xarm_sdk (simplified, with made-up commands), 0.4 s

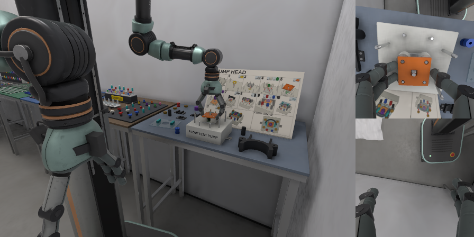R 182 -290 137, 0 0 -100, 0 100 0, 126, tips 0 -75 146, 12 74 147, -12 74 147. L 290 314 101, 0 0 -100, -98 17 0, 56, tips 0 36 146, 12 -37 147, -12 -37 147. Base. Camera 392 -471 374, -28 89 -35, 95 30 -2
right.set_servo_cartesian([182.0, -289.8, 137.4, -180.0, -0.1, 180.0])
right.set_gripper_position(850)
right.move_thumb(0.0, -74.9, 145.6)
right.move_index(11.5, 73.6, 146.7)
right.move_middle(-11.5, 73.6, 146.7)
left.set_servo_cartesian([290.5, 314.5, 101.2, 180.0, 0.0, -100.0])
left.set_gripper_position(378)
left.move_thumb(0.0, 36.1, 145.7)
left.move_index(11.5, -37.1, 146.5)
left.move_middle(-11.5, -37.0, 146.7)
base.move(0.0, 0.0, 0.0)

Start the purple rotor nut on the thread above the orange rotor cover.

left.set_servo_cartesian([288.9, 317.1, 108.4, 179.9, 0.0, -100.0])
left.set_gripper_position(425)
left.move_thumb(0.0, 41.1, 145.7)
left.move_index(11.5, -39.2, 146.5)
left.move_middle(-11.5, -39.1, 146.7)
